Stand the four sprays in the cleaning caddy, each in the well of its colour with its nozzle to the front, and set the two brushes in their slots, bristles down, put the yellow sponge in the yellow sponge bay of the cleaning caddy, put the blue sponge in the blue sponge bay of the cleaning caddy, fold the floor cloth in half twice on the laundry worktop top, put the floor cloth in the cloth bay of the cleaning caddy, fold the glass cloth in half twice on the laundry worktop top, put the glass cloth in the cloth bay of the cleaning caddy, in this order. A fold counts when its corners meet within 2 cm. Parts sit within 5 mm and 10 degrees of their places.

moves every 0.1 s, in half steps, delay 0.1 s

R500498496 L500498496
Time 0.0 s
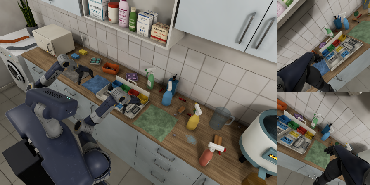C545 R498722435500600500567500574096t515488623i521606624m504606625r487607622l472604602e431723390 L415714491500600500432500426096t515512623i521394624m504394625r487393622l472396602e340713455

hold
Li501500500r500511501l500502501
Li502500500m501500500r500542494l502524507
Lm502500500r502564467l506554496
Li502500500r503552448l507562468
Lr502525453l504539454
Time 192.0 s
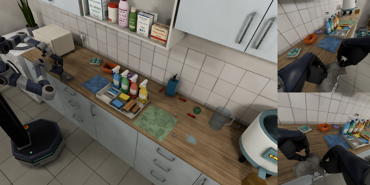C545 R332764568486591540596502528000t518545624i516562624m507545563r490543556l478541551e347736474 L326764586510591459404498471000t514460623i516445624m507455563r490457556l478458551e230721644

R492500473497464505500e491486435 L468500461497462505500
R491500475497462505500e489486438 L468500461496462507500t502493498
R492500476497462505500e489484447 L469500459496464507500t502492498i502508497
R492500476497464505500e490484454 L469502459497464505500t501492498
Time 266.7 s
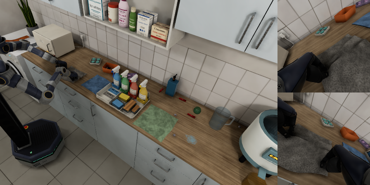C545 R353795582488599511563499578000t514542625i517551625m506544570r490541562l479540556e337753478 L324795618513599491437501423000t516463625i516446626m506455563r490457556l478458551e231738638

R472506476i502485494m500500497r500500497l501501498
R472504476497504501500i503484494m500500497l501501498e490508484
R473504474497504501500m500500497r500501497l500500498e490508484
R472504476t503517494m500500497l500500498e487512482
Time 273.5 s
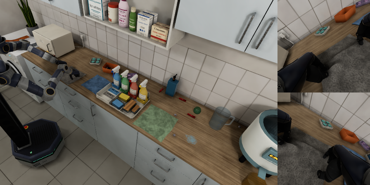C545 R356793589488599511564499577027t515517624i515576625m506543574r490540566l478539559e339750484 L324795618513599491437501423000t516463625i516446626m506455563r490457556l478458551e231737638

R498514499
R499512497
R499508497
hold
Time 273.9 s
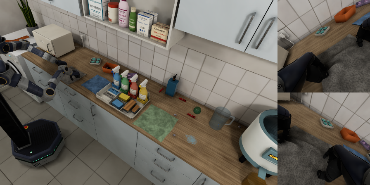C545 R356796589488599511564499577027t515517624i515576625m506543574r490540566l478539559e338751484 L324795618513599491437501423000t516463625i516446626m506455563r490457556l478458551e231737638

R499506497498500499500
Rt500500501i500500501 L501502498
Rt500502501i500498501
R499506497500500500500t500504500i500495500
Rt500505500i500494500
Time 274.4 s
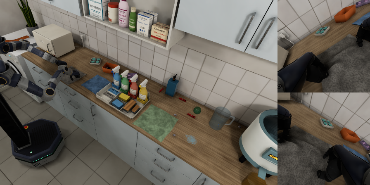C545 R356795589489599510563499577027t515518625i515576626m506543574r490540566l478539559e338751484 L324795618513599491437501423000t516463625i516446626m506455563r490457556l478458551e231738638

Rt500506500i500493500
Ri500494500
Rt500506500i500493500
Rt500506499i500493499
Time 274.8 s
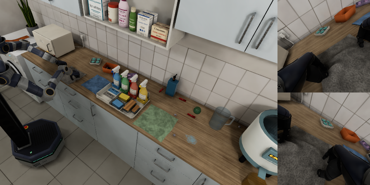C545 R356795589489599511563499577022t515521625i515572626m506543574r490540566l478539559e338751484 L324795618513599491437501423000t516463625i516446626m506455563r490457556l478458551e231738638

Rt499506499i500493499
Rt499506499i500493499
hold
R499506497i501495500
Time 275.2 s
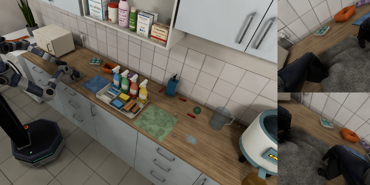C545 R356795589489599511563499577014t515525624i515566625m506543574r490540566l478539559e338751484 L324795618513599491437501423000t516463625i516446626m506455563r490457556l478458551e231738638

Rt500504500i501495500
Ri501495500
Rt499504500i500494500
Rt499505500i500494500
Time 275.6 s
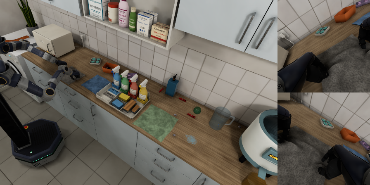C545 R357795589489599511563499577009t516528624i516562626m506543574r490540566l478539559e338751484 L324795618513599491437501423000t516463625i516446626m506455563r490457556l478458551e231738638

Ri500493500
Rt500505500i501492499
Rt500505500i501492499
Rt499505500i501492498
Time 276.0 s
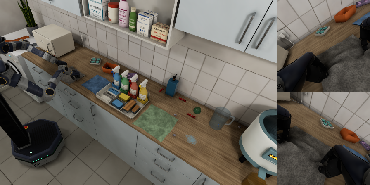C545 R357795589489599511563499577003t515532625i516556627m506543574r490540566l478539559e338751484 L324795618513599491437501423000t516463625i516446626m506455563r490457556l478458551e231738638

Rt500506499i501497499
Rt500504499i501495499
Rt500508497i501490497m500500499r500500499l501500499
Rt500513496i502485495m500500497r500500497l501500497
